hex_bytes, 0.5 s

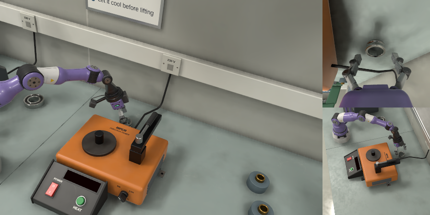R -55 740 844, 36 93 6, -17 0 99, 74. Camera 777, 8 62 78, 99 -12 0

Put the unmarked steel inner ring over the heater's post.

84E7F08CC7FE7F480119E
